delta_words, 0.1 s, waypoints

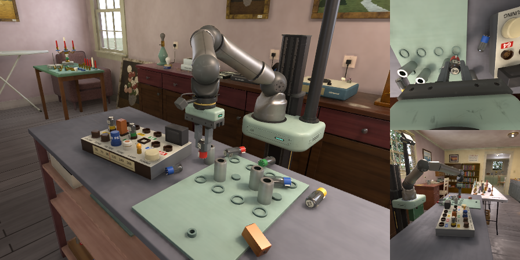R 32 326 688, 0 100 -1, -74 1 67, 24. Base. Camera 460, 1 37 93, 100 -2 0

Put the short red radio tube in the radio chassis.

R left 37 down 4 away 39 ccw 9 close 23 B500500500
